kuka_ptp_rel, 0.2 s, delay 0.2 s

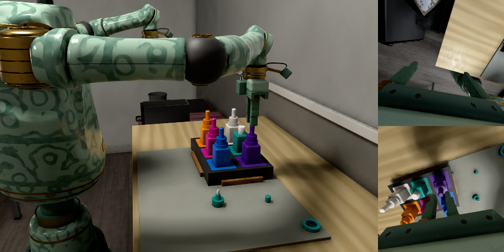R joints 93 18 -86 69 123 -112 95, 566 -106 176, 0 0 -100, -14 -99 0, 21. L joints 125 87 -106 112 141 -126 70, 366 458 254, 1 0 -100, 0 -100 0, 110. Torso joints 368. Base. Camera 196 -868 449, 22 92 -33, 97 -24 -2

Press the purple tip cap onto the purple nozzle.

R: PTP_REL {A1 -0.58, A2 0.00, A3 -0.01, A4 -0.10, A5 -0.71, A6 0.54, A7 -0.39}
L: PTP_REL {A1 -0.03, A2 -0.03, A3 -0.01, A4 -0.05, A5 -0.03, A6 0.05, A7 -0.05}
